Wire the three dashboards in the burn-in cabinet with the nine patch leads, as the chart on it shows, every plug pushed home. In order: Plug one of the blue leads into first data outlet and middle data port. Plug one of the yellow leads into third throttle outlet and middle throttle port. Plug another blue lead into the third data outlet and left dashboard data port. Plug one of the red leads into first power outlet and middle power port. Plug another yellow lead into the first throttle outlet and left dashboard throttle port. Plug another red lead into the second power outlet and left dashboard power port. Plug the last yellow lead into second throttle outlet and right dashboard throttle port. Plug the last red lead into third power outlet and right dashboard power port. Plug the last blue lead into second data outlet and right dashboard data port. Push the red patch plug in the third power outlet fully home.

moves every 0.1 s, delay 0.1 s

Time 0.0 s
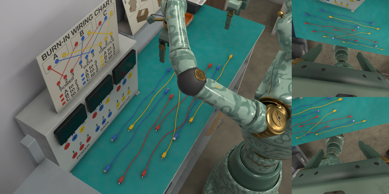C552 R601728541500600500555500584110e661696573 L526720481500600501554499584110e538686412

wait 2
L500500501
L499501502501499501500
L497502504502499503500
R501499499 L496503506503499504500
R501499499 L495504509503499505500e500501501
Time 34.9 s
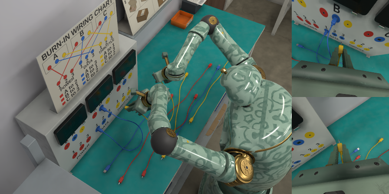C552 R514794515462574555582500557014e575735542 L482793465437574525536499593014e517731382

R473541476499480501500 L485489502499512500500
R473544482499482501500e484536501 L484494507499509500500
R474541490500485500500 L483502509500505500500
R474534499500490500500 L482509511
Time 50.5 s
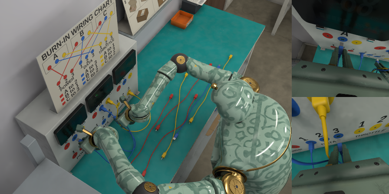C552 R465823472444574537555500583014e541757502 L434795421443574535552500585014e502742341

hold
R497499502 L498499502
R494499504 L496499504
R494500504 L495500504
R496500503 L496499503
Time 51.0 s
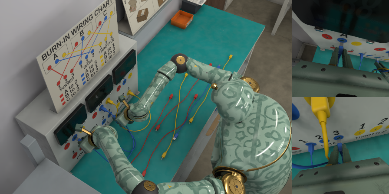C552 R464823473444574537555500583014e541758502 L432795422443574535552500585014e502742342

R497499503 L497499502
R497499503 L498499502
R495500504
R493500504 L499499501
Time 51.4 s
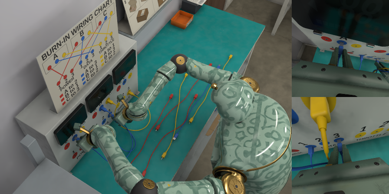C552 R462823474444574537555500583014e541758502 L431795423443574535552500585014e502743344

R491500506e500507501 L497500502
R490500507 L493501504
R488501508 L491501506
R486501509 L489501507
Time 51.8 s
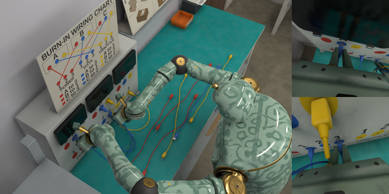C552 R461823475445575537555499583014e540760502 L430794423443575535552500585014e501743345

R487501509500499502500 L488501507
R489501507 L487502508
L487502508
hold
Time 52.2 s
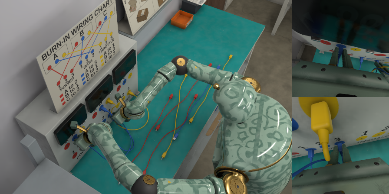C552 R460823476445575537555499584014e540761502 L428794424444575534552500585014e500744348

hold
R495501503 L496502502
R500501500500500502511 L501502499501500502511
R501501499 L502501499
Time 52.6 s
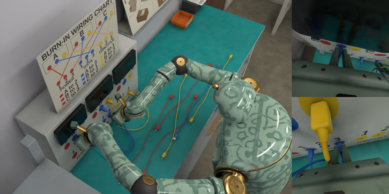C552 R460823476444574537555500584014e540760502 L428794424443575534552500585014e500744348

hold
hold
R502498499 L502498499
R504495498 L505495497
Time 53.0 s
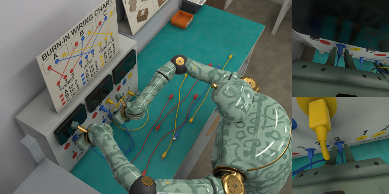C552 R460824476443573537555500583025e540760502 L429795425443574535552500585025e501744347

R508489495 L509489494
R516480492500501499500 L515481490500499500500
R522473490500503500500 L521478487500497500500
R527469492500507500500 L524481486500492500500
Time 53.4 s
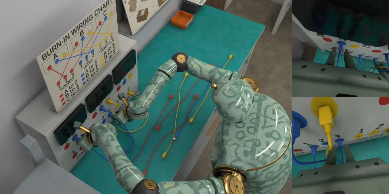C552 R464818473444574538556500583025e541756503 L433790421442574534551500586025e502741343

R529468496500511500500 L524489486500487500500
R530467500500515499500 L524495486500484499500
R532467502499518499500 L524498486500482499500
R532469504500519500500 L524500486500481500500
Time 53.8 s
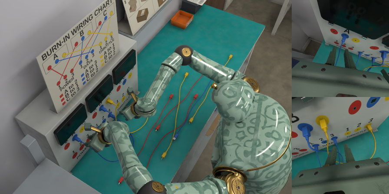C552 R476805472451574546569500573025e544745502 L443786416437574523534500594025e507734338

R532473507500519500500 L523502487499481500500
R532483513500518499500 L521506489499481500500
R533493520500518499500e508491507 L518510490500481500500
R534501526500519499500e509496514 L516516492500482500500
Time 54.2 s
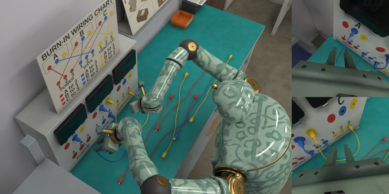C552 R489796476464574557585501553025e548735500 L452787410433574505508500600025e510728340

R534506529500519500500e509499517 L515520492500482500500
R533508530500519500500 L514522493499481500500
R533508531500518500500 L514522493500481500500
R533508531500518499500 L514522493500481499500
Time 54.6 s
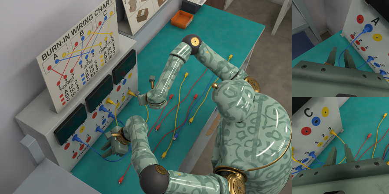C552 R503798487480574564596501529025e552734507 L458796407434574487481500598025e509727348

R534508530500519499500 L514522493500481499500
R533509529500519500500 L514521493500482500500
R532512529500518500500 L514522493500482500500
R530517527500518499500 L514522493499481500500
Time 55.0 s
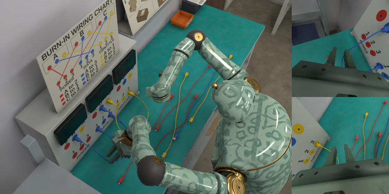C552 R516802500497574567600501503025e557734516 L463805404440574470455500590025e507729357

R529522525500518499500e508519521 L514522493499481500500
R527526524501518500500 L514522493500481500500
R526529523500518500500 L514522493500482500500
R524530521500518500500 L513522493500482500500
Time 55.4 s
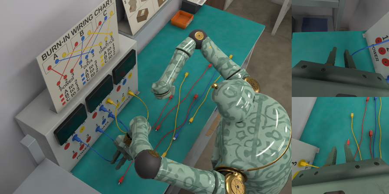C552 R528812511515574565597501478025e561741524 L469815401450574455433500574025e504735365

R523530520500517500500 L513523494500482500500
R518531517500514500500 L510527495500483500500
R513531512500511500500 L507529496500486500500
R508525506500507500500 L503525498500490500500
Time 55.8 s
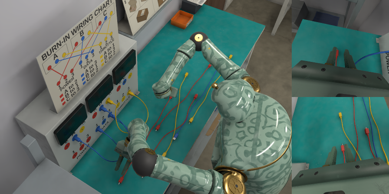C552 R536825518529574560590500456025e565751531 L473825399463574444416500555025e502742370

R503517501500504500500 L501518499500493500500
R501508500 L501509500
hold
hold
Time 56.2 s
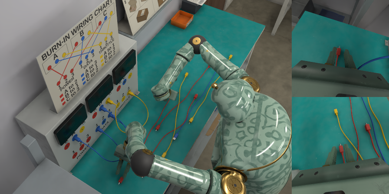C552 R537832520533574559587500451025e564757532 L474832399468574441412500548025e500749373

hold
R500506500 L501505499501500500500
R500512500500499500500 L501511498501499500500
R500516500 L501516498500498500500
R500517500 L501517498
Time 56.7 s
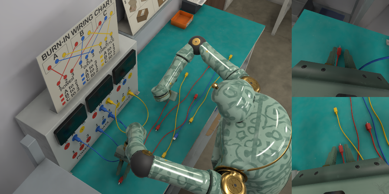C552 R537834520532574559588500452025e564758532 L474834399468574441412500547025e500751373

R501514500 L501514499
R501510500 L501509499
L501504500
hold
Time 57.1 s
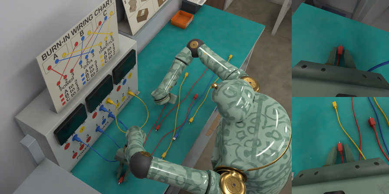C552 R537840520532574559588500452025e563762532 L474840398469574440411500546025e499755374

L500500500
R500500500500500500475 L500500500500500500475
hold
hold
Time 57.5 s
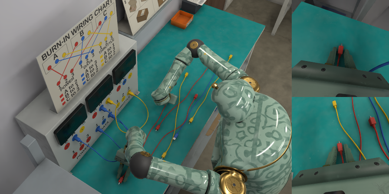C552 R537840520532574559588500452014e562763532 L474841398469574440411500546019e499756374

hold
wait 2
R501495498 L502494500
R502489495500499500500 L505488500
R504480490500498500500 L509480499500502500500
